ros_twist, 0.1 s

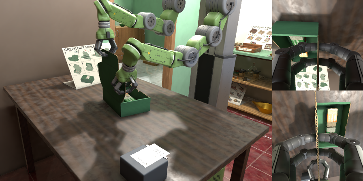R 597 -63 289, -5 0 -100, -100 -1 5, 0, tips 18 -7 130, 18 7 130, -18 7 130, -18 -7 130. L 591 135 157, -2 -47 -88, 100 1 -2, 0, tips 19 7 130, 18 -7 130, -18 -7 130, -18 8 130. Base. Camera 1003 1071 544, -43 -83 -35, -89 45 2

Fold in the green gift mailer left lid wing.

right_twist: {linear: {x: -0.030, y: -0.002, z: -0.009}, angular: {x: 0.01, y: -0.83, z: 0.00}}
right_gripper: {position: 0.000}
right_thumb: {thumb_x: 0.000, thumb_y: 0.000, thumb_z: 0.000}
right_index: {index_x: 0.000, index_y: 0.000, index_z: 0.000}
right_middle: {middle_x: 0.000, middle_y: 0.000, middle_z: 0.000}
right_ring: {ring_x: 0.000, ring_y: 0.000, ring_z: 0.000}
left_twist: {linear: {x: 0.000, y: 0.000, z: 0.000}, angular: {x: 0.00, y: 0.00, z: 0.00}}
left_gripper: {position: 0.000}
left_thumb: {thumb_x: 0.000, thumb_y: 0.000, thumb_z: 0.000}
left_index: {index_x: 0.000, index_y: 0.000, index_z: 0.000}
left_middle: {middle_x: 0.000, middle_y: 0.000, middle_z: 0.000}
left_ring: {ring_x: 0.000, ring_y: 0.000, ring_z: 0.000}
cmd_vel: {linear: {x: 0.000, y: 0.000}, angular: {z: 0.00}}
